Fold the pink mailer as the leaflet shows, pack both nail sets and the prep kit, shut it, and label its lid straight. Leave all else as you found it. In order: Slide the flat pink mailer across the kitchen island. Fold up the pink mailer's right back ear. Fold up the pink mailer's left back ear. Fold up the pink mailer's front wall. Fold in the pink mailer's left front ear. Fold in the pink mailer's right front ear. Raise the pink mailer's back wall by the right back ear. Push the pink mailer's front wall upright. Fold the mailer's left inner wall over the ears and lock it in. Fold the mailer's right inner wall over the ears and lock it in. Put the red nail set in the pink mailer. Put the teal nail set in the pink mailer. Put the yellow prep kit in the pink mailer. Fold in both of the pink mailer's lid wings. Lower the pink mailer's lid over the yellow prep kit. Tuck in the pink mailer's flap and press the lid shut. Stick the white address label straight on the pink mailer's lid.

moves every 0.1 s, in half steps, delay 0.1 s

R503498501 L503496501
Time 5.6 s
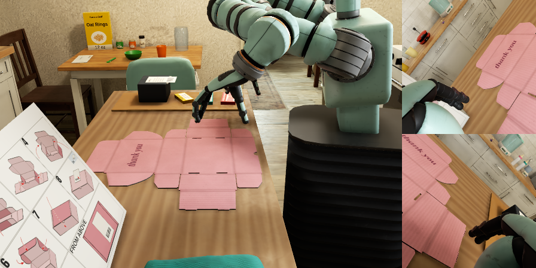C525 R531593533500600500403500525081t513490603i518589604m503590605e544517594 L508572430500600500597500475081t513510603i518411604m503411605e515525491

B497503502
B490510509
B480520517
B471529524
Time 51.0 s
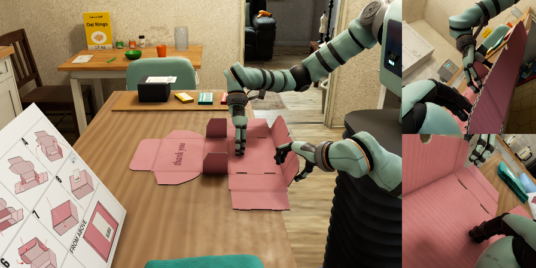C525 R526620493499600497491497400081t513489603i518589604m504590605e583591559 L549614445471589536556546431045t512489605i518432605m503432605e638609384

Rm501496502 L452480528492528494500e393480481
L458474539490532495500
Rm501496502 L467480548491534492500
L479486553492532488500t500498500
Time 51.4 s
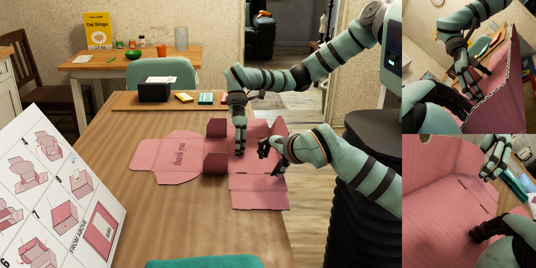C525 R526620493499600497491497400081t513489603i518589604m504590605e583591559 L540611452482592536541540418046t513491605i518432605m503432605e617605382

L490490556491530484500
L501496556492530482500t500497500
Rt498501500 L513502553494530481500
L524506549494530481500
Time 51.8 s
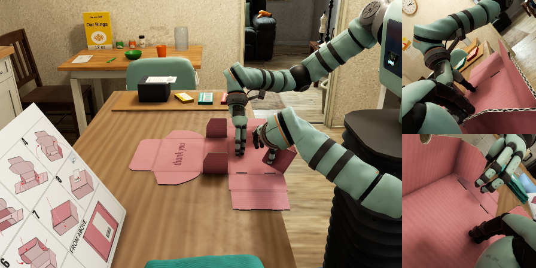C525 R526620493499600497491497400081t513489603i518589604m504590605e583591559 L539611463502595532524530408046t513491605i518432605m503432605e597598384

L532512542495524483500t500497500e467492529
L534516533495516485500e484502524
L530514522494508489500t500497500e494504514
L520508510
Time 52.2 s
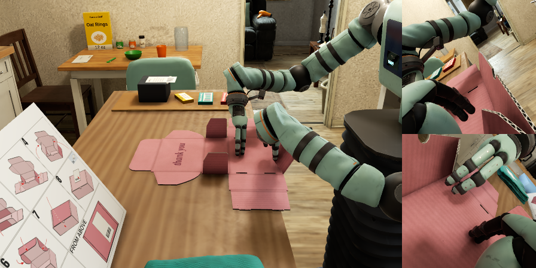C525 R526620493499600497491497400081t512489603i518589604m504590605e583591559 L546614472519595526512524404045t512489605i518432605m503432605e589596390

Rt499502500 L503490495503498501500
Rm500495501 L482468476505492509500t501499499
L473456460507484515500
L477458455508478518500t501500500
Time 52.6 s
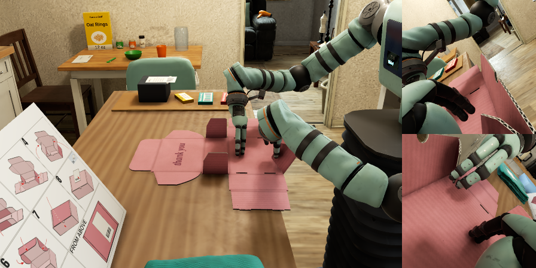C525 R526620493499600497491497400081t513489603i518589604m504590605e583591559 L545610469514595528515526405042t512487604i518432605m503432605e590596388

Rt499503501 L489464451506472519500t501501500
Rt499504501 L500470448506470519500t500502501e559516467
Rt500505501m501494502 L517464446507476515500
L534446449505488509500t500501500
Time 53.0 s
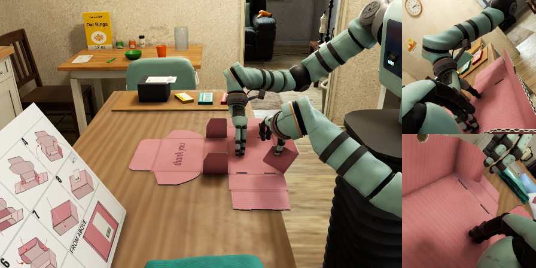C525 R526620493499600498491497400081t512490603i518589604m503590605e583591559 L543601457493594534531534412044t512489605i518432605m503432605e602597378

Rt500506501m501494503 L535448464501496504500
L519474486
L504494499
Rt500503500
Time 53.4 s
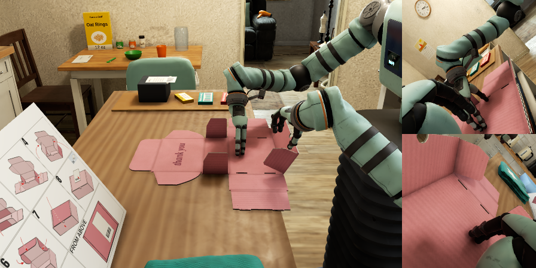C525 R526620493499600498491498400081t513493603i518589604m503590605e583590559 L548595452490593534533535412044t513489604i518432605m503432605e605594372

Rt500502500
Rt500501500m500493502
Rt500502500
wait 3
Rm501493501
hold
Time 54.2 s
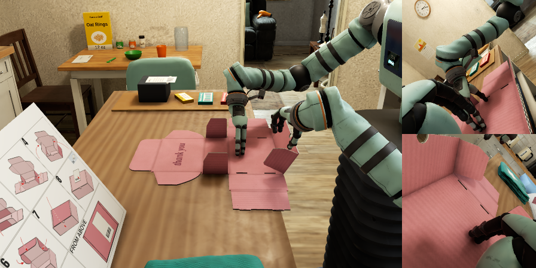C525 R526620493499600498492497400081t513492603i518589604m503590606e583591559 L548595452491594534532535412044t513489604i518432605m503432605e605594372

hold
hold
Rm500493502
hold
hold
Rt501503501
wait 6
Rm501493503
hold
hold
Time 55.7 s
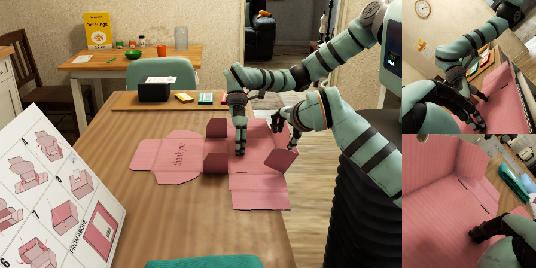C525 R526620493499600498492498400081t513492603i518589604m504590605e583591559 L548595452491593534532535412044t513489604i518432605m503432605e605594372

hold
R503516503
hold
Re503508491
Re511520475
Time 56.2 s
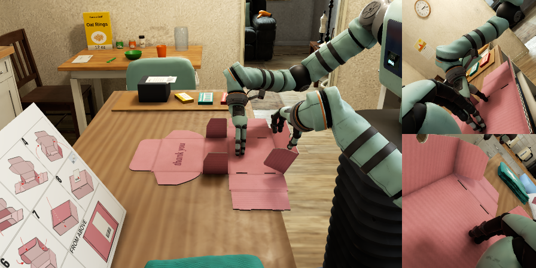C525 R526620493499600497492497400081t513492603i518589604m504590606e583591558 L548595452491593534532535412044t513489604i518432605m503432605e605594372

Rm500493501e515528462
Re516526459
hold
hold
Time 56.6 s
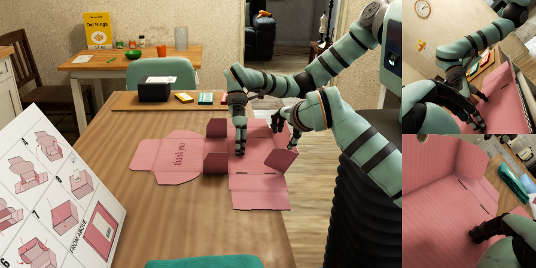C525 R526620492499600498492498400081t513492603i518589604m503589605e586595552 L548595452491593534532535412044t513489604i518432605m503432605e605594372

hold
hold
R515472508t501506502i500498500 Lt500502500i500498500m500499500
R530430514t500513502i500493501m500491500e492484528 L497498505497502499500t500508500i500493500m500493500
R536406522t499515501i500488501m500490499e487474540 L486496523489510499500t500513500i500488500m500488500
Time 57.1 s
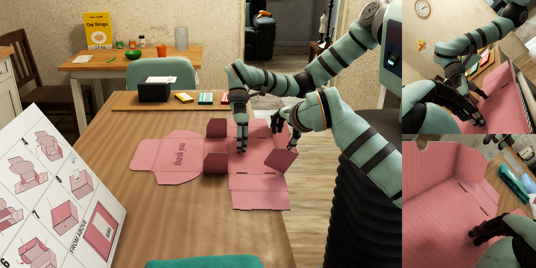C525 R528615493499600499492499400077t514496604i518587605m503584606e586595554 L547595452491594534532535412046t512490604i518431605m503431605e605594372

R540406533500502500500i500486500m500490499e489468552 L476494543479518498500t500516500i500484500m500484500
R539428542496508501500t500508500i500488500m500488500e507482554 L469494554472524498500t500515499i500486499m500485500
R537454545490516503500t500502500i500495500m500495500e530502549 L466494557472524498500i500491498
R539478542485524505500t500502500i500495500m500495500e553524540 L467496555472524498500i500497499
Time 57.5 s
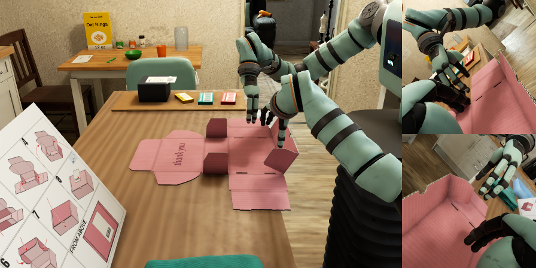C525 R536598502497600496486496401049t513509605i518571605m503571605e587591567 L540595462497599517517517403081t512509604i518412605m503412606e584585380

R539494542483528505500t500505500i500495500m500498500e571540532 L468500552475522500500
R540500542481528506500t501521496i500485498m500493498 L472520544479520500500
R540502540482530508500t500501500i500498500m500499500 L474540538485516499500
R537502539482530508500t500495500i500503500 L475564527492512501500
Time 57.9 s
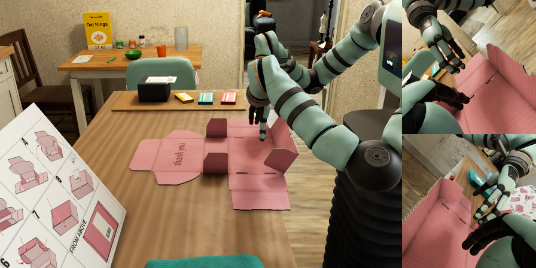C525 R544597511489598483465481408030t513521604i518561605m504566604e604600573 L533600472501600501502501400081t512510603i518412605m503411606e572580393

R537502539480530509500m500502501 L478578515499508503500e513538540
R537502537480528509500 L487558506501504502500e515534527
R537502537482528508500e595534476 L496528501
R537504539481530506500e597530467
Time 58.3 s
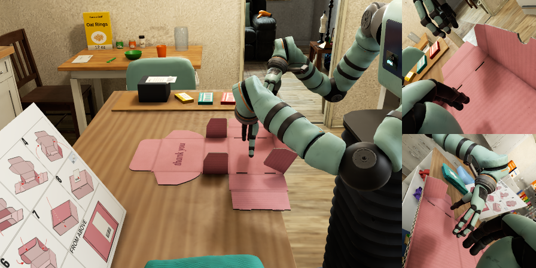C525 R550598518479594473450466420043t513512604i518567605m503568605e621606572 L530612474500600499497499400081t512510603i518412605m503411606e573585398

R536504535483528507500e591524463 L502502499
R526502523489518506500 L502514499
R512500511494510502500 L502528499
R503500503 L502538499
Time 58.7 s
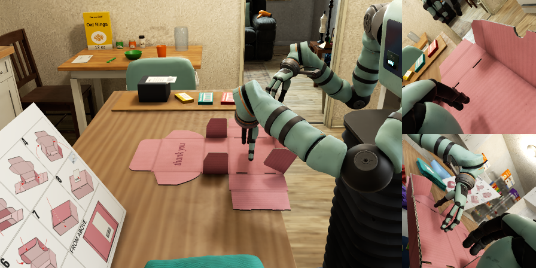C525 R556599525470590467439456435044t513511604i518567605m503568605e639611566 L530615474500600499498499400081t512510603i518412605m503411606e574586399

L499538498
L502522499
L504514499
L502512499m500500501
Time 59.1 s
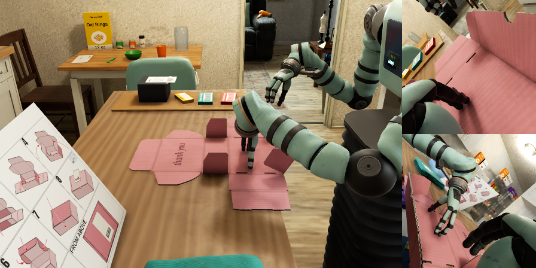C525 R557599525470590467438456435044t513511604i518567605m503568605e641612565 L530620474499600502498502400081t512510603i518412605m503410604e577589400

L500512500496502499500
Lt501500500
L502510499t501500500
Lm500500502
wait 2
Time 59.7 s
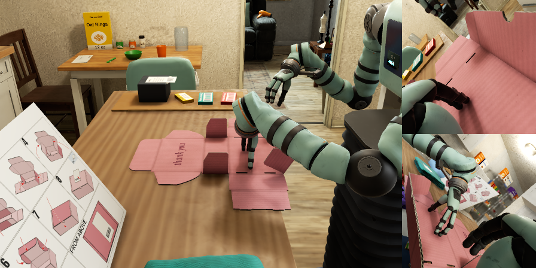C525 R557599525470590467438456435044t513511604i518567605m503568605e640612565 L530620474499600502497502400081t513510603i518412605m503410605e577589400

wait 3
Lm501501502
Lt500501500
hold
R506500494498502501500
R528514470497506503500
R540530454497510505500e574512437 Lt499500499
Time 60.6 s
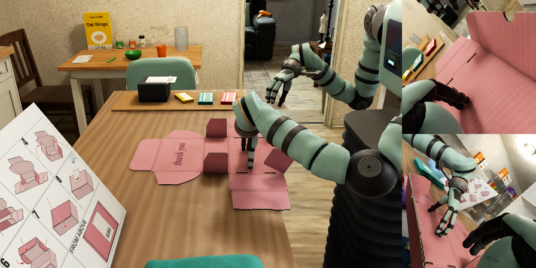C525 R558600523469589467437455436044t513511604i518567605m503568605e641612564 L530620474499600503497503400081t513511603i518412605m504410605e577589400

R509550468499508504500e553504456 Lm500500501
R469564489 Lt499500500
R449558497502496499500
R444536497503488497500
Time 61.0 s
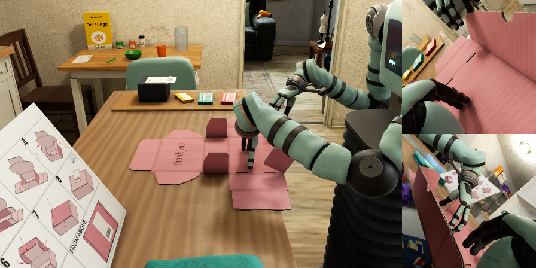C525 R557611517466588468436453439044t513511604i518567605m503568605e651614555 L530620474499600503497503400081t512511603i518412605m503409605e577589400

R446504490505480496500
R452480482506474494500e401492540 Lm500502501
R457472470506468494500e395484533 Lt500499500
R462476460508466493500e397478526
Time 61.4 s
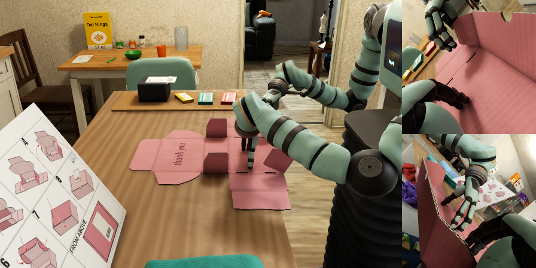C525 R546612514475591466446458427046t513509605i518567605m503568605e634613560 L530620474499600503497502400081t513512603i518412605m503410605e577589400

R472482452507468487500t499502500e407474517 Lt500498501
R484490449505472482500t499503500e416474508
R496496447505472482500e427476500
R505502448505472482500e439478492 Lt500497501m500502502
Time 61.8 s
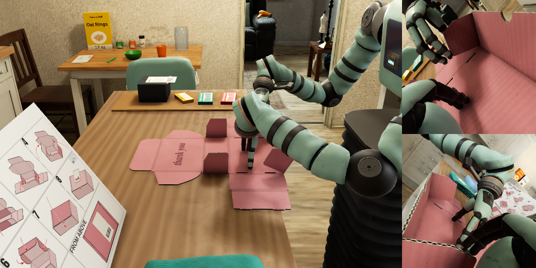C525 R542610501495594467463468413045t512510605i518567605m503568605e610607564 L530620474499600502497502400081t513511603i518412605m504410605e577589400

R516508451504472480500t500503500
R523514455502474480500t500503500 Lm500503502
R526516464503484484500t501503500
R525516473503492489500
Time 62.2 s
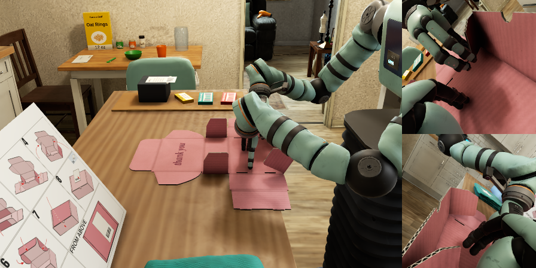C525 R546612493513595471474474407044t512511605i518567605m503568605e602604562 L530620474499600502497502400081t513511603i518412605m504409605e577589400

R519510486500496494500
R508500499500500500500
R491474519499506509500
R481454540495514516500e510498518 Lm500504502
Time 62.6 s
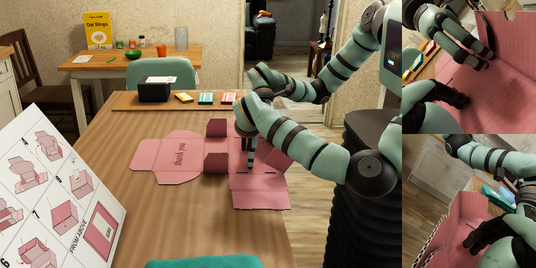C525 R549614491515595472475476406042t512513605i518567605m503568605e602604561 L530620474499600502497502400081t513511603i518412605m503409605e577589400

R486454548495522518500t502500500e526506521
R497462549495526518500t501499500e540512521
R506468551495528518500e554516519
R518470551495526518500t500498500e560514519 Lm500504501
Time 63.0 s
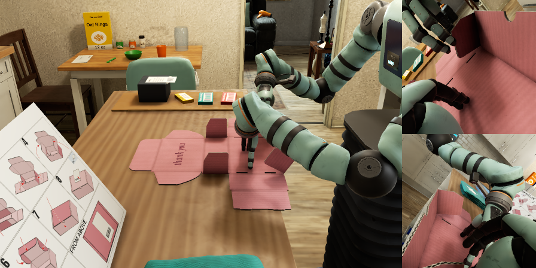C525 R546604501497594467464468412043t513512605i518567605m503568605e607605566 L530620474499600502497502400081t513511603i518412605m503410605e577589400

R538456547497516511500e548502533 Lt500497500
R548448537499506504500e528488542 Lm500505501
R529466520
R510488505 Lt500497501
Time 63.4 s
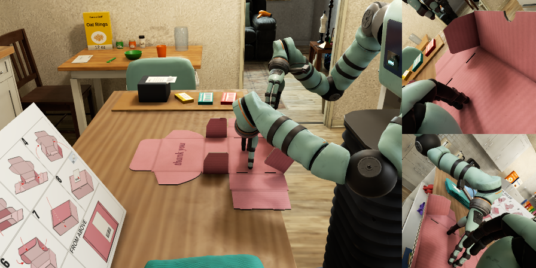C525 R553595510486593467457464417044t513511605i518567605m503568605e618605573 L530620474499600502497502400081t513510603i518412605m503410605e577589400

Lt500497501
Lt500496501m500505502
hold
Lt500496501
Lt500496501
hold
Lt501496501m501506503
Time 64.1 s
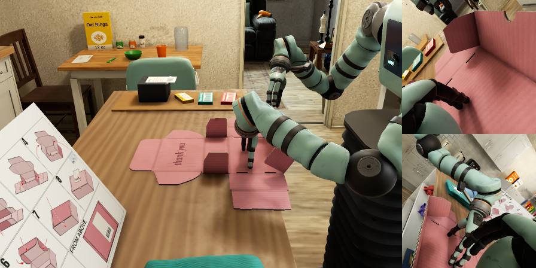C525 R553595510487593466458464417044t513511605i518567605m503568605e618605574 L530620474499600502497502400081t513508604i518412605m503410605e577589400

Lt500497500
Lt500498500
hold
Lm500506502
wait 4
Lm500506501
hold
Lt501498500m500507501
hold
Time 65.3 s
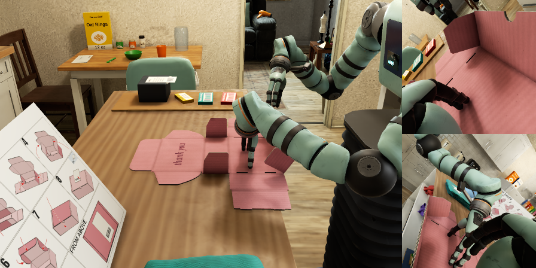C525 R553595510487593466458464417044t513511605i518567605m503568605e618605574 L530620475499600502497502400081t513507603i518412605m503410605e577589400

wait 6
Lm501507502
hold
Lm501507503
hold
hold
Lt500499500m500507502
hold
hold
hold
Lm500507502
hold
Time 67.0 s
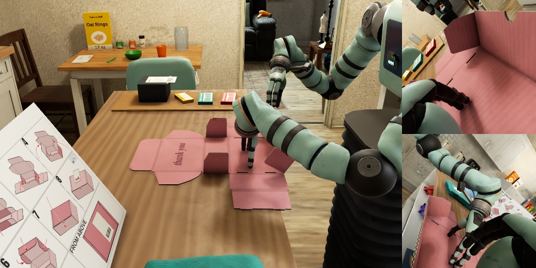C525 R553595510487593466458464417044t513511605i518567605m503568605e618605574 L530620475499600502497502400081t514507603i518412605m503410605e577589400

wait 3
R486496517501504485500t500499500i500501500m500501500
R474496536505506469500t500493500i500507500m500507500 Lt499499500m500507501
R469496541506508465500t500488500i500512500m500512500 L501508497
R469496541506508467500t500484500i500516500m500516500 L501502497
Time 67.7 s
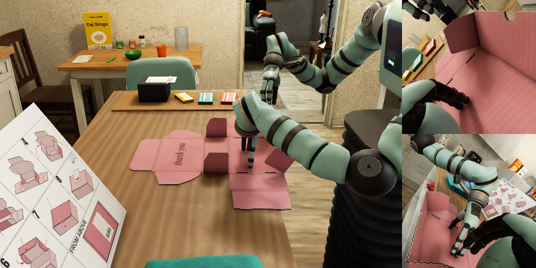C525 R549595516503595469449475418056t513505605i518574605m503574605e611597581 L530620475499600502497502400081t513507603i518412605m503410605e577589400

R471494541504508467500t500484499i500512500m500516500e461454529 L503494503
R473494540504508467500i500507500e464456524 L507486515t500503501
R475494533502510468500i500505499e466460519 L517486547t500504501
R477496526499512471500e473468513 L524494576m500497500
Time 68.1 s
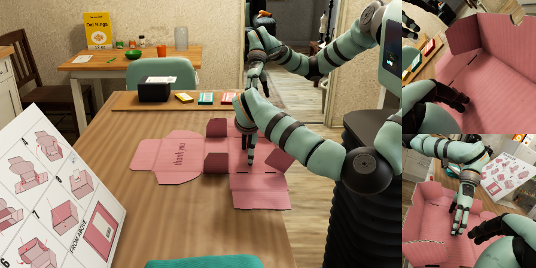C525 R544594524523593472440490420081t513491604i518587605m503589606e605590586 L530618478500600500497500400081t513508603i518412605m504416606e576588401

R480498517494514475500e482482504 L521508567t500502500m500494499
R481502506489518478500 L514516538
R482504495485522480500 L508518512m500496499
R483504486482524483500 L504520499m500494500
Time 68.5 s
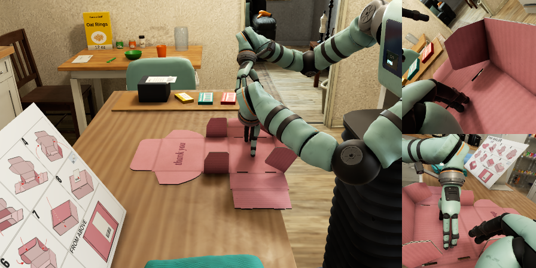C525 R539594527536585462430498428081t513490603i518589604m503590605e600585588 L534620490499600500497500400081t513511603i518412605m503415605e574589410

R481504487483526485500 L501518497497500499500
R480504490482526483500 Lm501493501
R479504492482526483500
R478502490480526483500 Lm501492501
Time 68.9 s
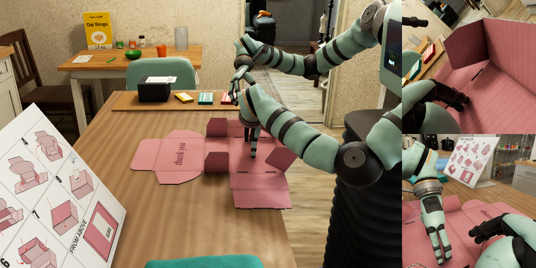C525 R535595523538574444418500443081t513490603i518589604m503590605e601588585 L534620489499600502498502400081t513511603i518412605m503414604e575590410

R480500490480526483500 Lm501491501
R480500490483526485500e507522481 Lm501490501
R478502490483526485500 Lt500499500m501489500
R475500489480524483500 Lm501489500
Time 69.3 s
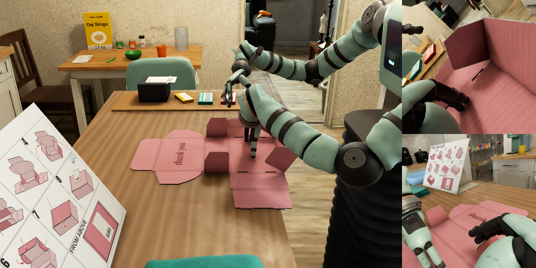C525 R530595520534560428408505460081t513490603i518589604m503590605e603592582 L534620489499600503498503400081t513511603i518412605m503414605e575590410

R476500491480524483500 L503518501m501488500
R476500491482526483500
R476500491482526483500 Lm501487499
R475500493480526483500 Lm501487499
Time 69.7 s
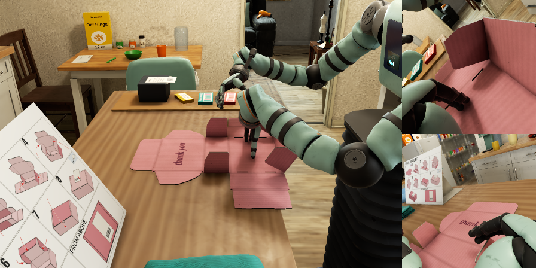C525 R524595517526544414403513477081t513490603i518589604m503590605e603595578 L534620489499600503498503400081t513510603i518412605m504411606e575590409

R473498494480526483500
R472498492483526485500 Lm500496500
R472498490483526485500 Lt500498500m500501500
R472500490482524483500 Lt500497500i500498500
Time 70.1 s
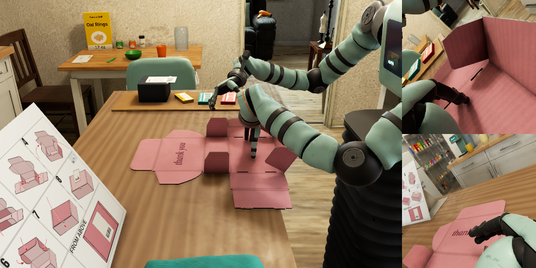C525 R517594515511527404403525496081t513490603i518589604m503590605e604599574 L534620490499600502497502400081t513512602i518412605m504400604e575590410

R474508489481522485500 Lt500496500m500505501
R477516486481520487500 Lt501495501m499508502
R484530482482516489500 Lt501493502m499511503
R487542479482510491500e509526455 Lt501491503m499513503
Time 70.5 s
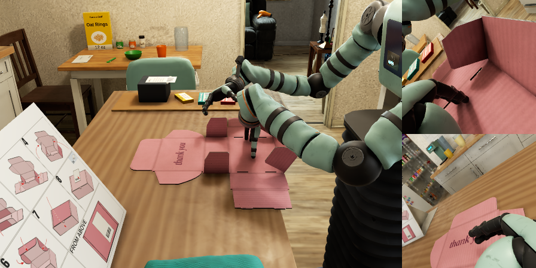C525 R512598511499512401407535505081t513490603i518589604m503590605e605603568 L534620490499600501497501400081t513512602i517411604m504400603e575590410

R489550478483508493500 Li501499500m499514503
R493548477484508495500 Lt501490503m500516504
R507526483489506499500 Lm500517503
R522504491 Lm500518503
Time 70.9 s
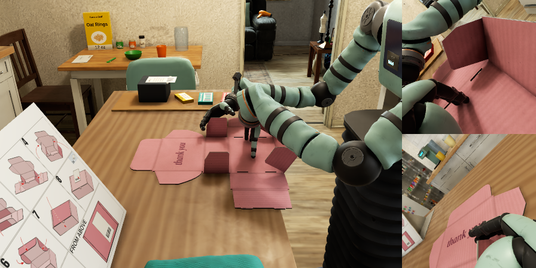C525 R511607507494501400408539505081t513490603i518589604m503590605e608607560 L534620490499600501497501400081t513512602i518411604m504402603e575590410

R530486495499500504500 Lm499519503
R532480496501500508500 Lm500520503
R534478495501500508500m499497500 Lm499520503
R537480497501500508500m497495501 Lt500491502m499520504
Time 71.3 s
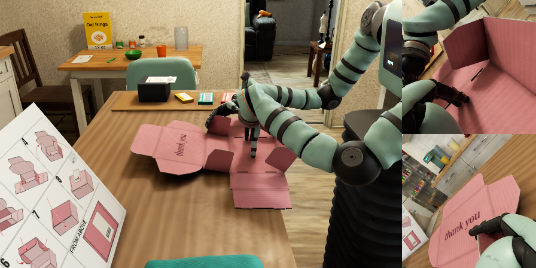C525 R517603506494500400406534506081t513490603i518590604m506595604e613609560 L534620490499600502497502400081t513512603i518411604m505407603e575590410

R539482496501500508500m497493502 Lm498520504
R541484496501500508500m497492502 Lt499493501
R542490495501500508500m496491502 Lt499495501i499500500m498517503
R544496494498500507500m496491502e543512491 Lt499497500i499501500
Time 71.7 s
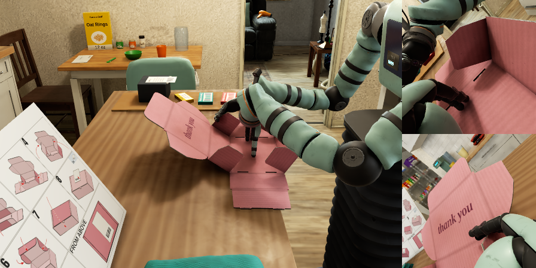C525 R524600505494501400404527506081t513489603i518589604m506593604e618611561 L534620490499600503497503400081t513508603i518410604m504414605e575590410

R545504496498500507500m495491502e546512485 Lm498512502
R543510497500500506500m495492502
R542514495500500506500m493494502 Lm498510502
R538518494499500504500 Lt501497501m499510503
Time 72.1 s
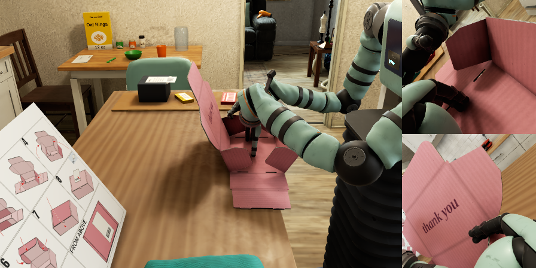C525 R534600505494500400402517506081t513489603i518589604m507585606e630613558 L534620490499600503497503400081t512508603i517411604m503414605e575590410

R522516497m492499501 Lm499509503
R506510500499498496500m493501500 Lm499508502
Rm493504499
Rm492505499 Lt502498500m499507502
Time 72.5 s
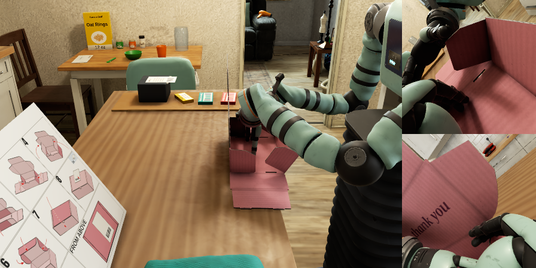C525 R537601504494500400401515506081t513489603i518589604m506583607e634614558 L534620490499600503497503400081t512507603i517411604m503414606e575590410

Rm492506498 Lm499506502
Rm491507498 Lt502499500m499505502
Rm491507497 Lm499505502
Rm491507497 Lm499504502
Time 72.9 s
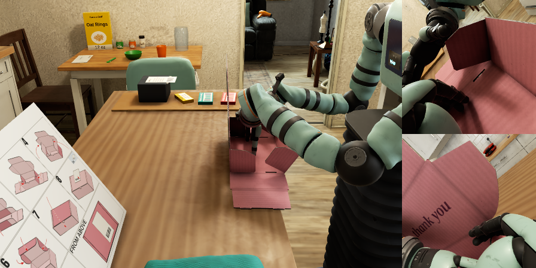C525 R538601504494500400401515506081t513489603i518589604m505586606e634614558 L534620490499600503497503400081t512507603i517411604m503413606e575590410

R496510501 Lt503499500
Rm490506498 Lm500503502
Rm490506498 Lt503500500
Lm500502501
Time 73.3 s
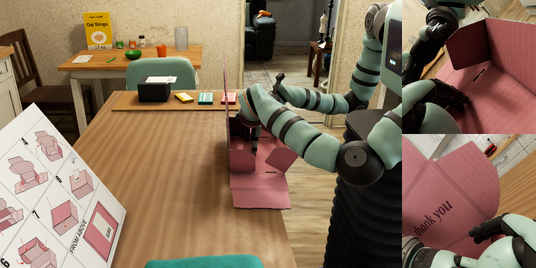C525 R538601504494501400401514506081t513489603i518589604m505589605e634614558 L534620490499600503497503400081t513506603i517411604m503413606e575590410

Rm490505498
Rm489504498 Lm499501501
Rm489504498 L500498494497496497500t501489503i500510501m500505500
L507462487501492497500t500489502i500515501m500510500
L514424483510490499500t499491501i500515501m501510499
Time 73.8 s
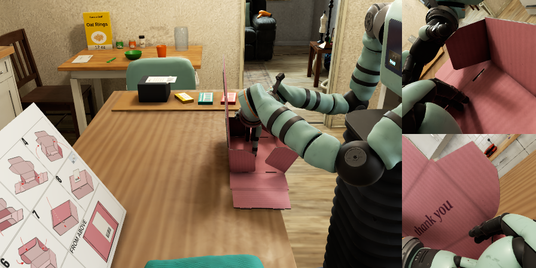C525 R537601504494501400401514506081t513489603i518589604m504590605e634614558 L535618489500600503499503400073t514502604i517417605m503415606e575589408

L522404476517488501500t499497499i500506500m500511499e505494456
Rm488504498 L536412474523484501500t499498500i500504500m500505500
L550438478526484502500t500497500m500505500
L563468480528484502500t500494500i500505500m500502500
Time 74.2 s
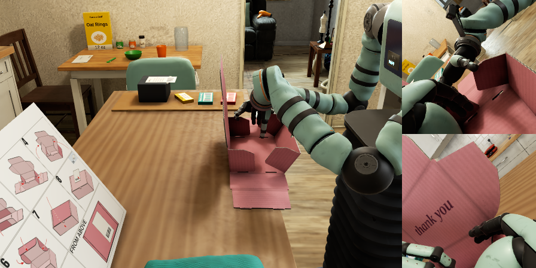C525 R537600504494501400401514506081t513489603i518589604m504590605e634614558 L540602485498599515508515401056t513496604i517427605m503426605e577589400

L576494482530484503500t501479498i500514499m500507499
L583510484531484505500t500499500i500501500m500501500e622576474
Rm488504498 L579518485531484505500i500496500
L554528491524486503500
